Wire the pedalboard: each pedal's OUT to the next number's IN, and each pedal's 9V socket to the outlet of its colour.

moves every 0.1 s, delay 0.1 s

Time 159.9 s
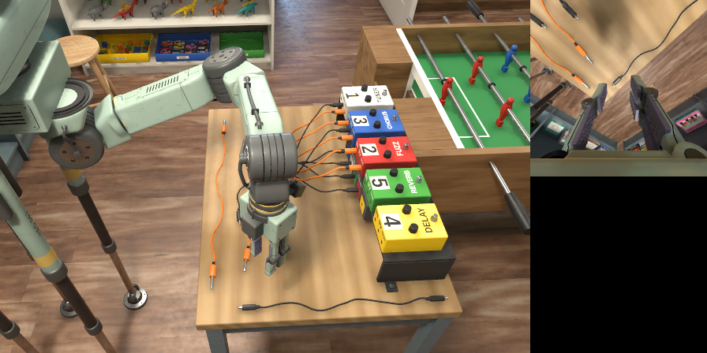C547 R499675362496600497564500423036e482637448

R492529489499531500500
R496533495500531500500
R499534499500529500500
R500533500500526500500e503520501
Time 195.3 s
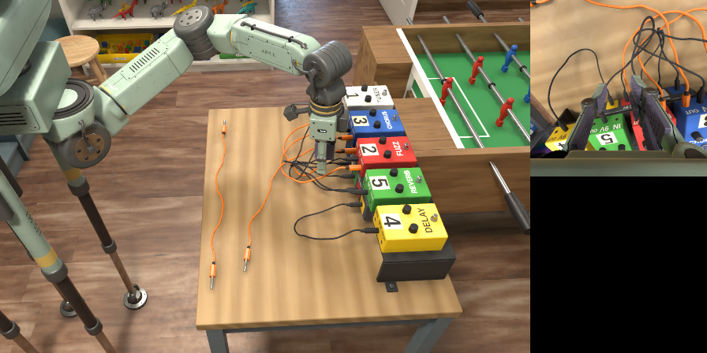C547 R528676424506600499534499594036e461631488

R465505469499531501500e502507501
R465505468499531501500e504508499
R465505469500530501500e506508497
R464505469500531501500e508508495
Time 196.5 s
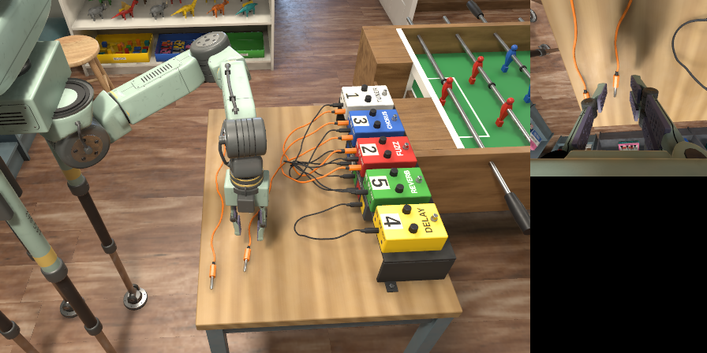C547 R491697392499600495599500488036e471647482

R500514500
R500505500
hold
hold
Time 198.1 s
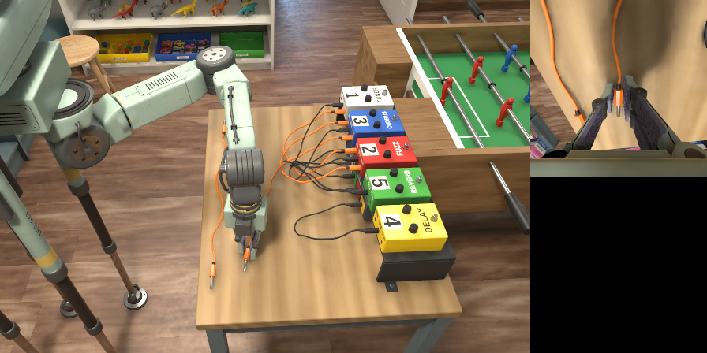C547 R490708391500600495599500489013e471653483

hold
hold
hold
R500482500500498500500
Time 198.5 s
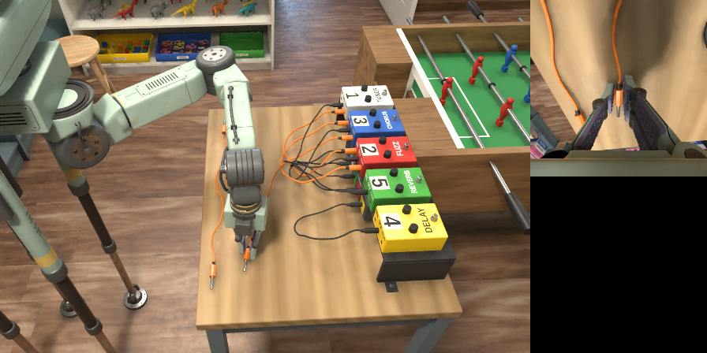C547 R490708391500600495599500489013e471653483

R500465500500493500500
R500459500500483500500e497476499
R502462500500474500500e496473498
R507464501500469501500e495472497
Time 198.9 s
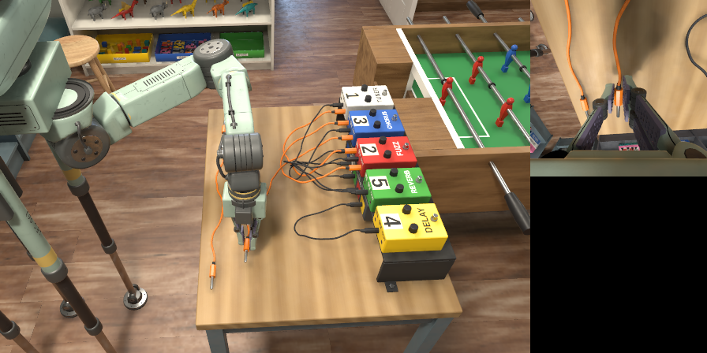C547 R490695391501600495600499506013e470643482

R511467501500469501500e495473496
R520472501500468500500e496475494
R528478501500468500500
R533487501500469500500
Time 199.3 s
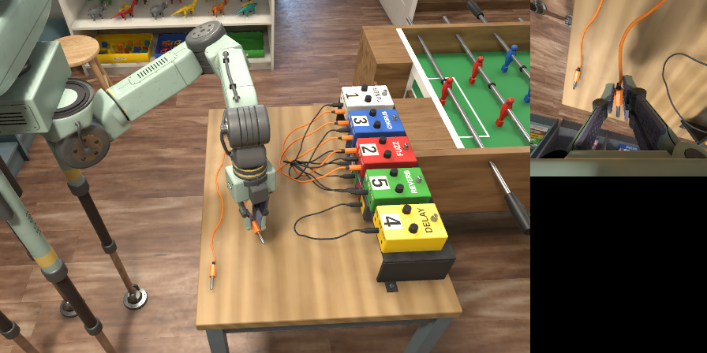C547 R497681392502600496586500551013e469633479

R536491502500469500500
R536494502500469499500e503488487
R537495502500468499500e503488486
R537495502500469499500e504489484
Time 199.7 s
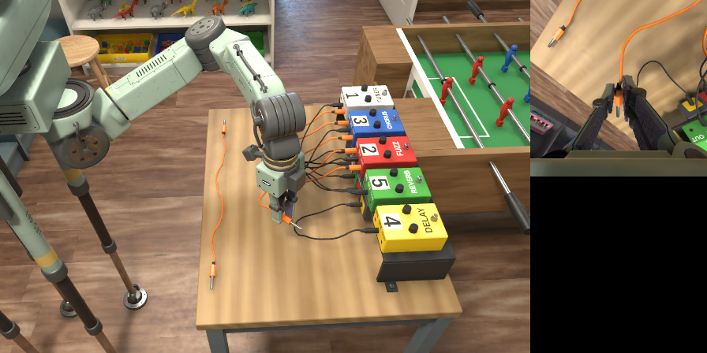C547 R514677393504600497548501588013e470628474

R536495502500469499500
R537494502500468499500
R537497502500471499500
R540505502500480500500
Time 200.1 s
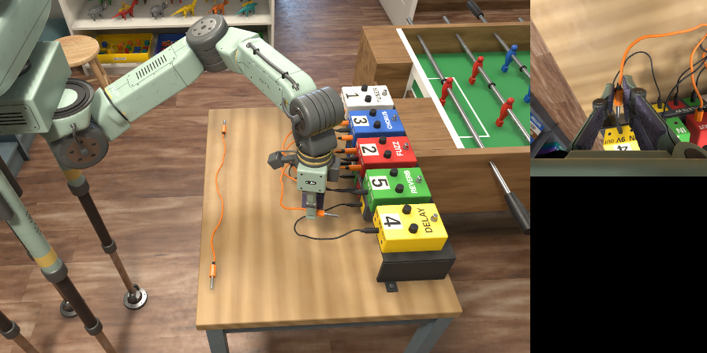C547 R528675393505600499509501600013e473627466

R541513502501490500500e512509478
R528521501e508510487
R513523500
R504515500
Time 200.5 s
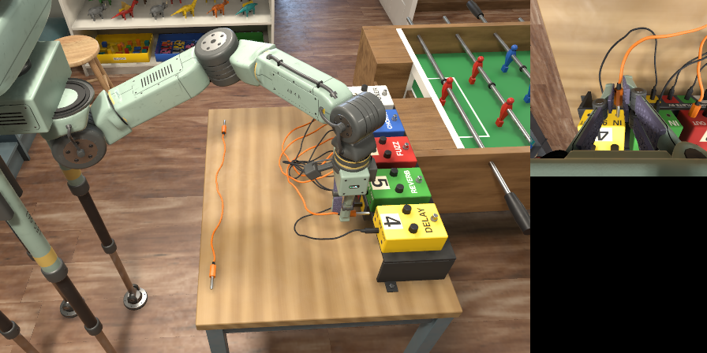C547 R542682394504600501495500600013e478631459

hold
hold
R499500500
R500501500
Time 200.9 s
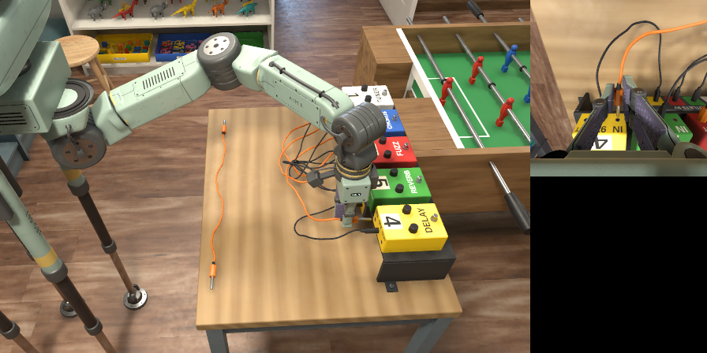C547 R542684394505600500495500600013e478632459

R504501501
R507501501
R509500501
R510500501
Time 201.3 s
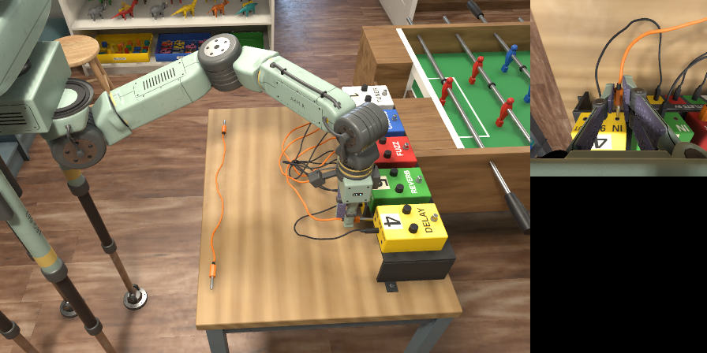C547 R544684394505600500495500600013e479633458

R513500500500500499500
R515501501500499499500
R515500501
R516500502500500498500
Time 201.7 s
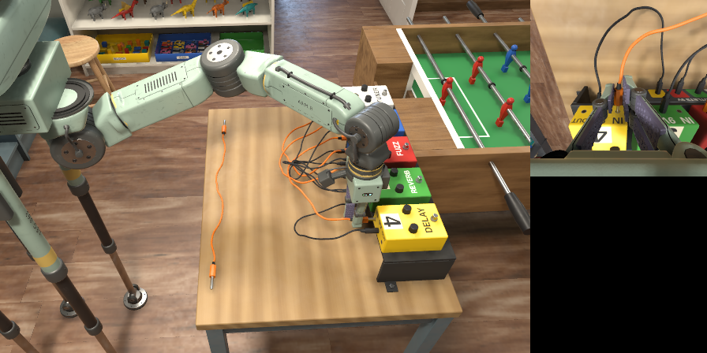C547 R549684394504600500495500600013e480634454

R516500502500500496500
R516500502500500494500
R512500502
hold
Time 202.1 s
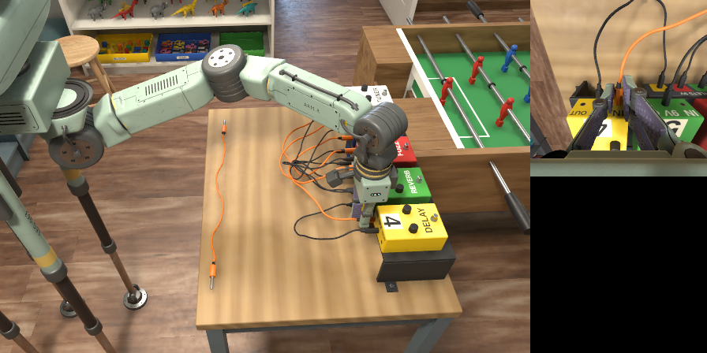C547 R552684394506600500495500600013e481635452

R508500502
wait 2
R504500501500500499500e498496501
R500500501500500500500
R499500500500500500500
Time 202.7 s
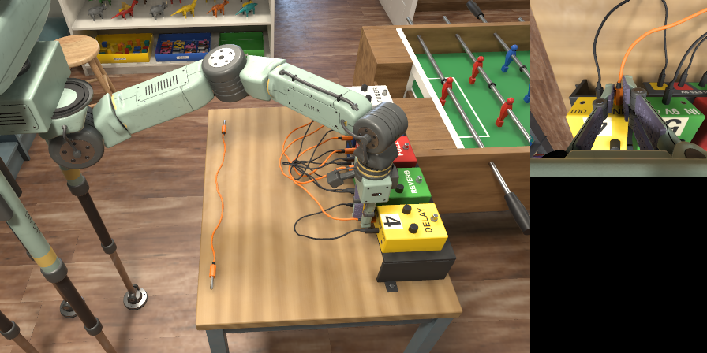C547 R552684394506600500495500600013e481634452

hold
hold
R499500501500500501510
R499500501500500501506
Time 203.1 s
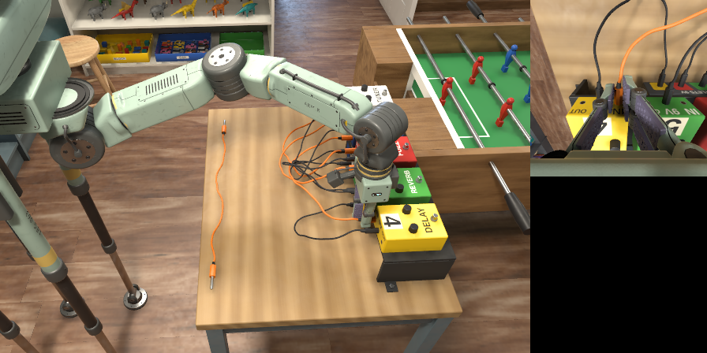C547 R552684394505600500495500600014e481634452

hold
hold
R496491501
R488474505
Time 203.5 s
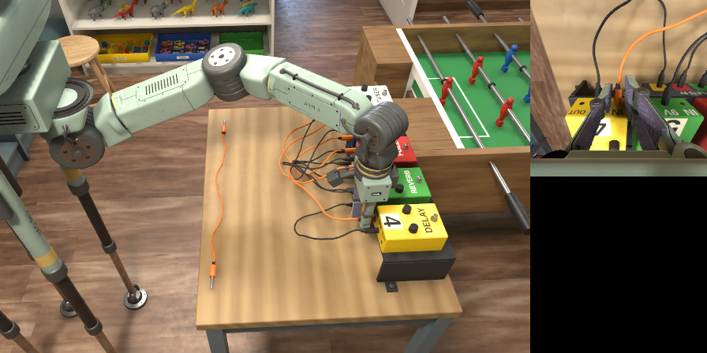C547 R551682395505600500495500600019e480633453

R477470517500497500517e485480524
R467480534500491500500e477481544
R462494546500485500500e472490556
R461501549500481501500e472503557
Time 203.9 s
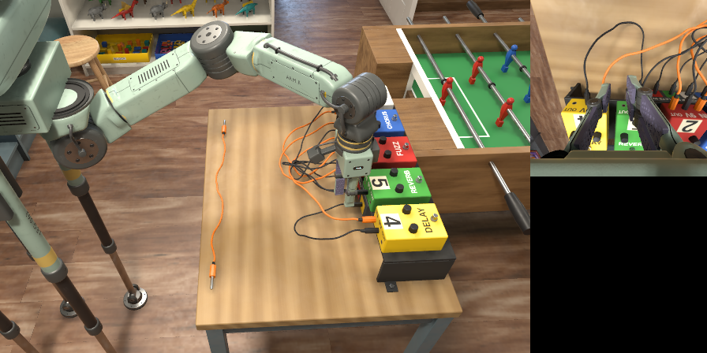C547 R539674407506600501483500598032e471626470

R461504549500479501500
R461504550500478501500
R460504551500478501500e459496545
R459504552500478501500e454494542
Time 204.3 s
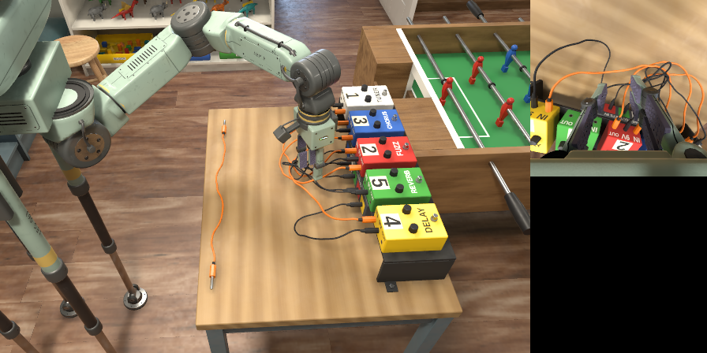C547 R522676429506600503453500588036e456627491

R460504550500478501500e453496537
R460505551500478501500e450498534
R460505551499478501500e446498531
R460504550499478501500e445499526
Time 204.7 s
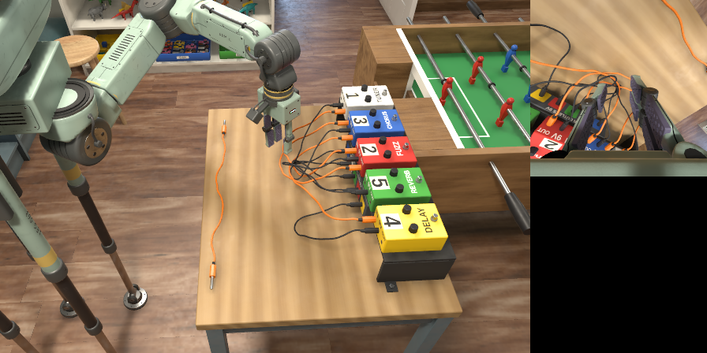C547 R503678453505600503425501566036e434625507

R460504551500478502500e443501523
R460505551500478502500e442502518
R461504550500478501500e442503514
R460504551500478501500e441504510
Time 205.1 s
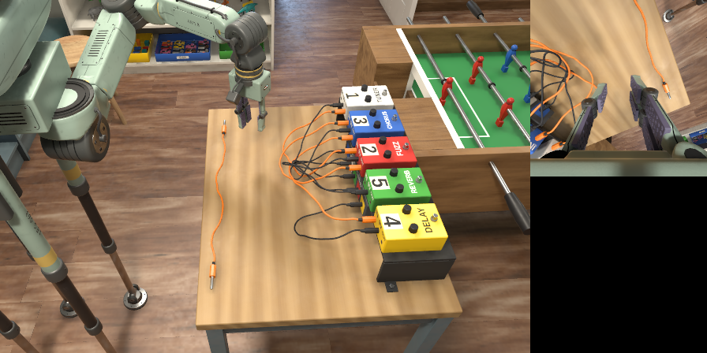C547 R488679472503600504409501542036e408626515

R462507548500479501500e444506506
R462514548501478501500e445509503
R469526539501479501500e458511501
R482540523500481501500e477513502
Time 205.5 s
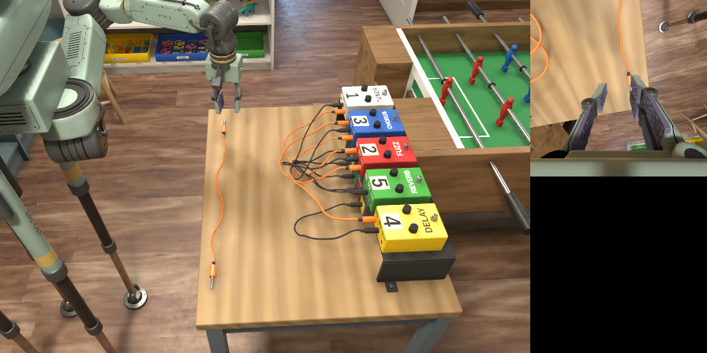C547 R472685491501600505401501511036e386630516

R492544511500486501500
R498536503
R500522500501499500500
R500509499
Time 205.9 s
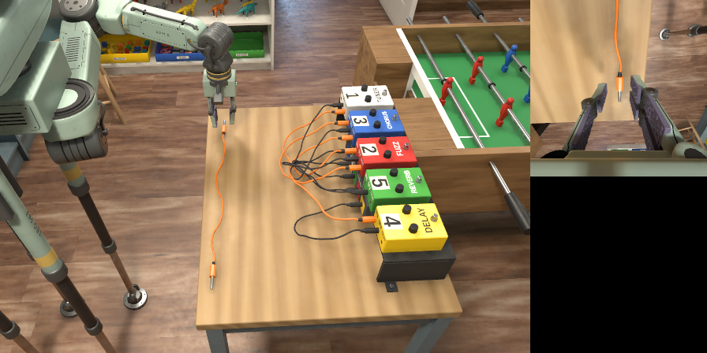C547 R470701494500600505400500499036e384636518

hold
hold
R500500500
R499503499500500500487
R498509497
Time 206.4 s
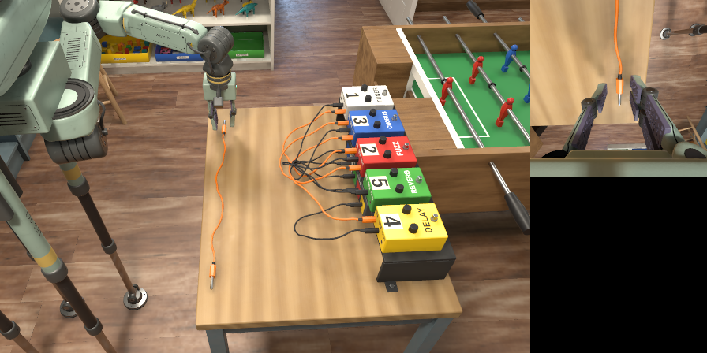C547 R470702494500600505400500499036e384636518

R498512497
R499513499
R500512499
R500510500
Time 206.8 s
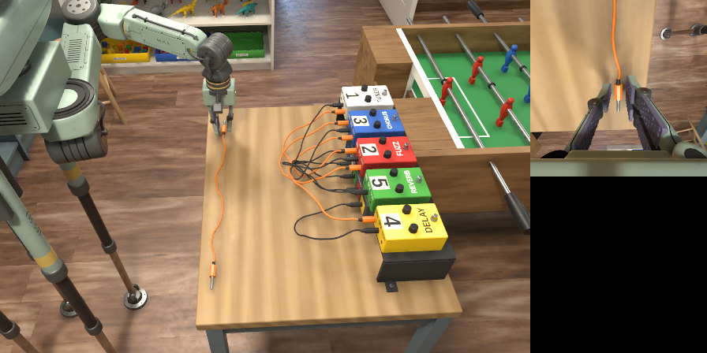C547 R469706493500600505400500499023e384639519

R500506500e500499500
R500503500
hold
hold
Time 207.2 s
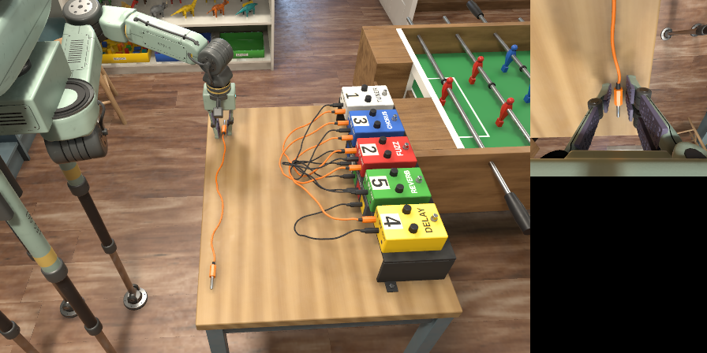C547 R469708493500600505400500499023e384639519

R500501500500500500477
hold
hold
hold
hold
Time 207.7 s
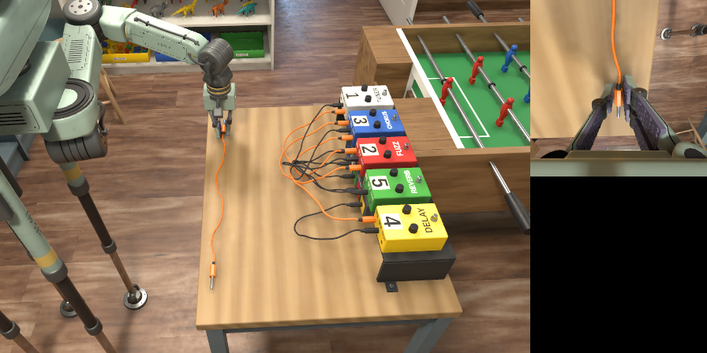C547 R469709493500600505400500499013e385639519

hold
R500500500
hold
hold
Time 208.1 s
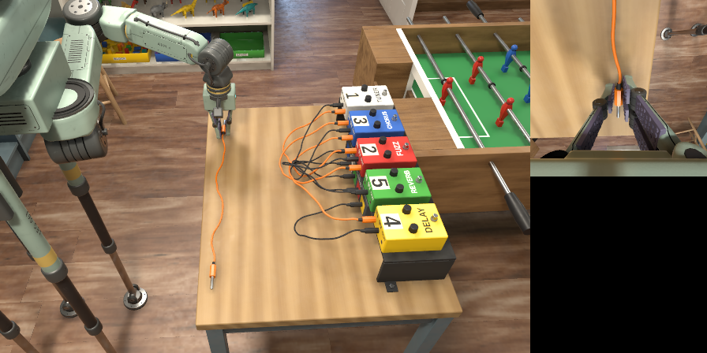C547 R469709493500600505400500499013e384639519

hold
R500481500500502500500
R501461500500505500500
R502447498500513500500
R506446493500520500500e505482495
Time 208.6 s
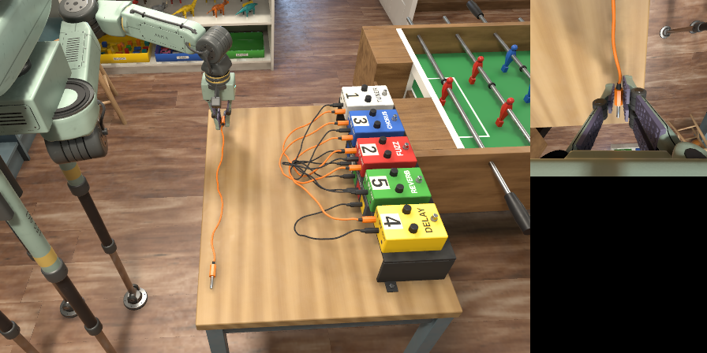C547 R470694492501600505400500509013e383634517

R518455481500524500500e523483497
R531467469500526501500e542486499
R539483461500525501500e553490498
R542491456500525500500
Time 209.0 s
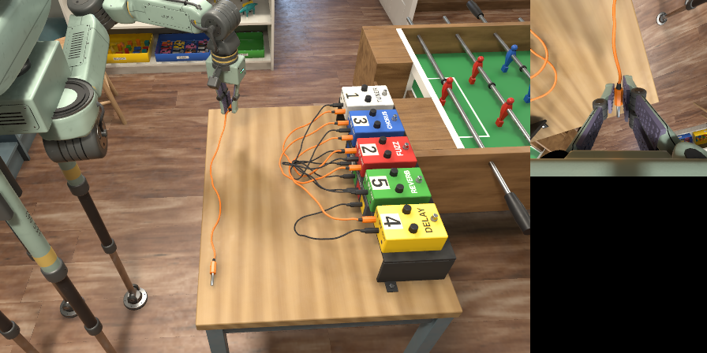C547 R481680481502600505410500544013e399628516

R541495456500525499500
R543495455499526499500
R542496456499524500500e556500485
R542496456500524499500e555499480
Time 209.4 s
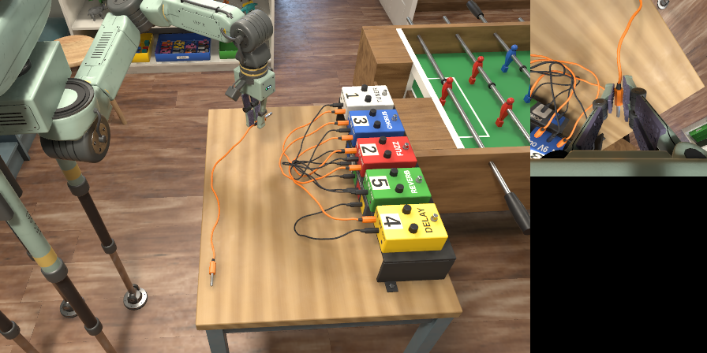C547 R499677462503600503432500573013e424628512

R542496456500525499500e553500476
R542496456500525499500e552503473
R543496456500525499500e550504469
R543496456500525499500e547504466
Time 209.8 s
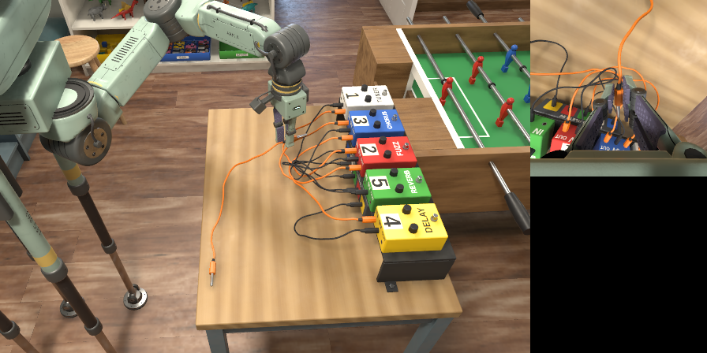C547 R520675440504600502468500595013e447628500

R542496456500524499500e544505463
R541498457499523499500e540506461
R538507463500515499500e533508464
R532517472500506499500e526510471
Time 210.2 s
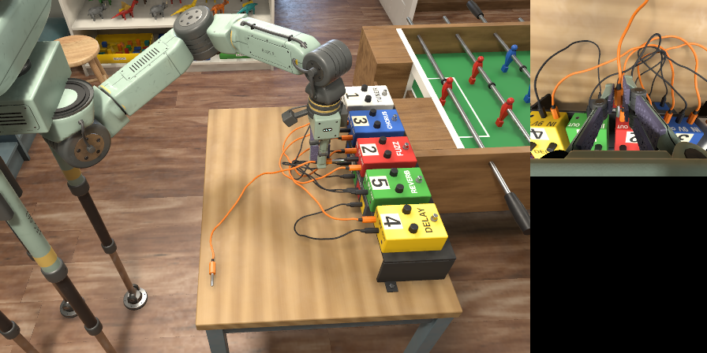C547 R537676423504600500495500600013e465631483

R521523484
R511523495
R504515502
hold
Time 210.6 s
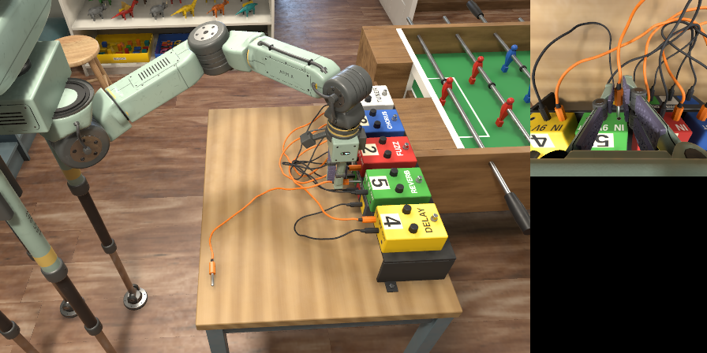C547 R541684420505600500495500600013e470636479

hold
hold
R504500500
R507500501
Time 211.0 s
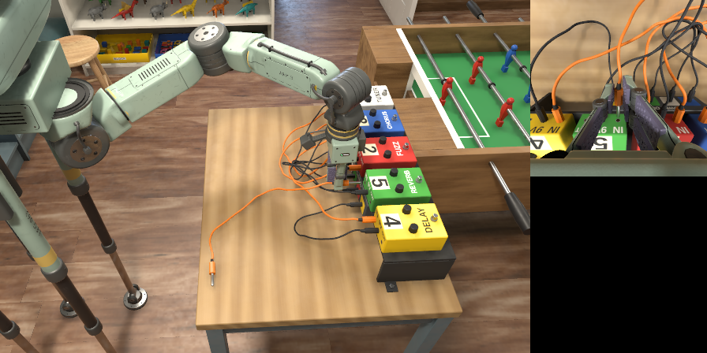C547 R542684420505600500495500600013e470636478

R509500501
R510500501500500499500
R513500501
R515500501
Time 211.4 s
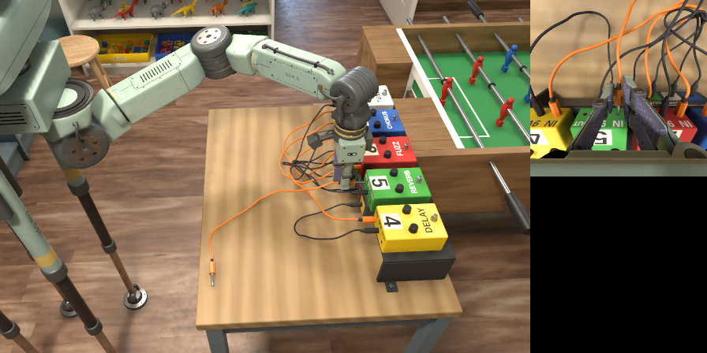C547 R546684421505600500495500600013e472637476

R515500501
R515501501500500498500
R516501501500500496500
R515500501500500495500e500496497
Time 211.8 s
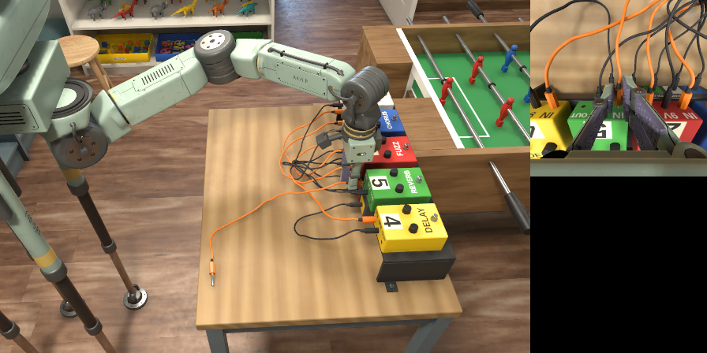C547 R550684421505600500495500600013e474638472

R511500501
hold
hold
hold
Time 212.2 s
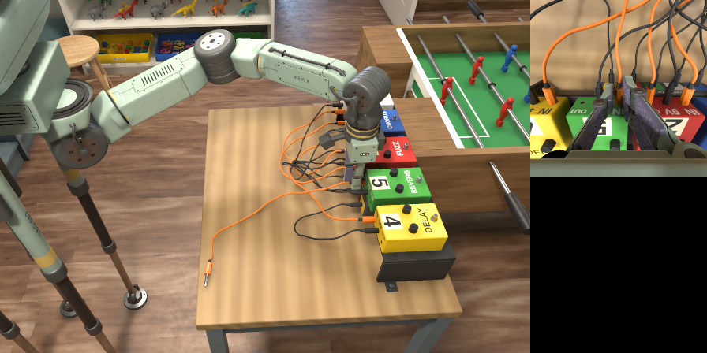C547 R551684421506600500495500600013e474637472

R504500501500500498500
R500499500500500500500
R499499500
hold
hold
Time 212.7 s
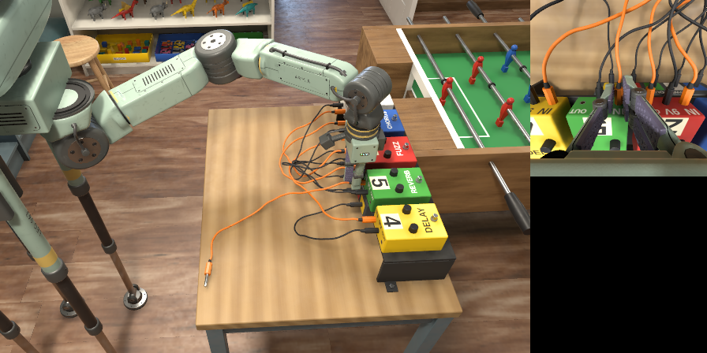C547 R551684421506600500495500600013e474637472

R499500500500500500510
R499500500500500500506
hold
hold
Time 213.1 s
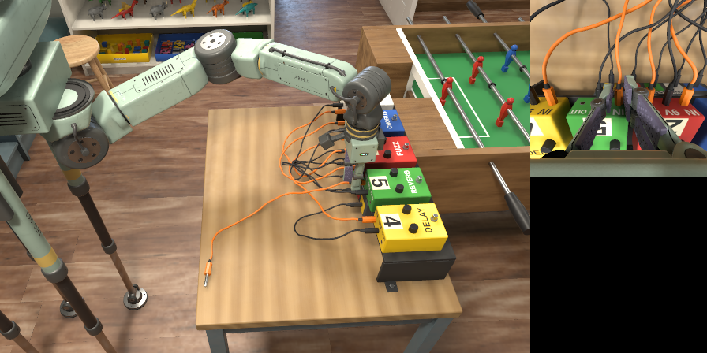C547 R551684421506600500495500600023e474637472

R496491499
R488476497
R475471491500504500514
R460481484500512500500e487487515
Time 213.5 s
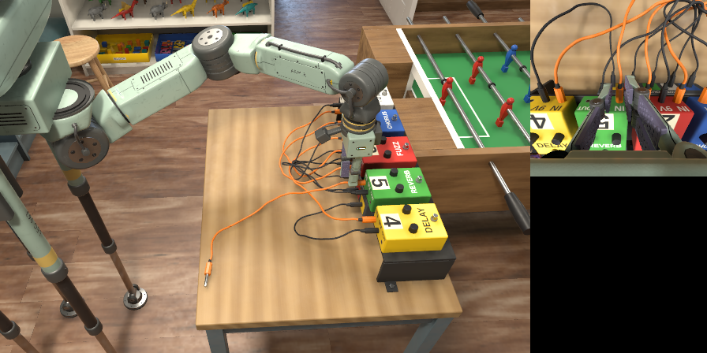C547 R545676419506600500497500600020e472633474

R452494478500520500500e487492518
R449501476500526501500e489499517
R449505475500530501500e492502513
R450506475500530501500
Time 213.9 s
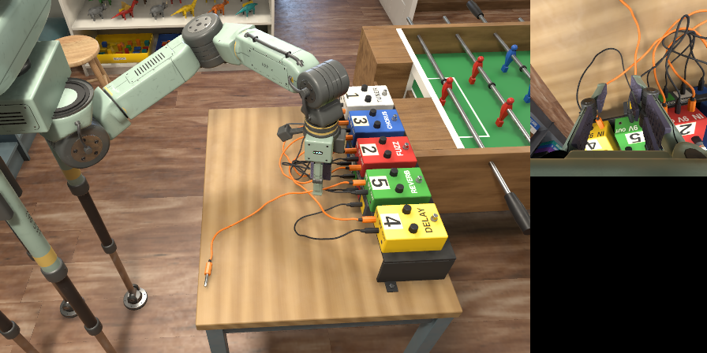C547 R524675409506600499532499595037e467631481

R448505474500531501500
R449505475500531501500e500507504
R449506475500531501500e502506501
R449506475500531502500e505507497
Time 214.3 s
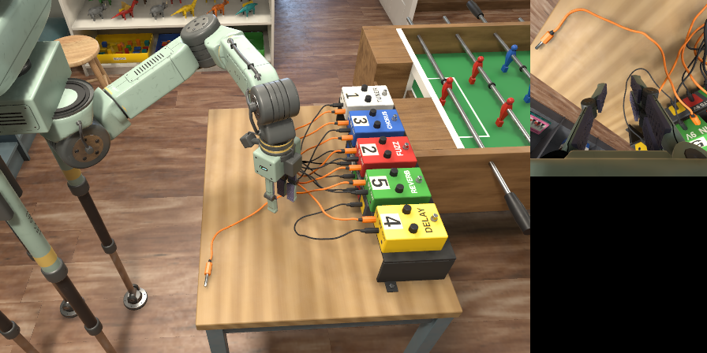C547 R499678397505600496574499567037e466634483

R449505475500531502500e507507494
R449505475500531501500e509507491
R451509476499531501500e511509488
R454518477500531501500
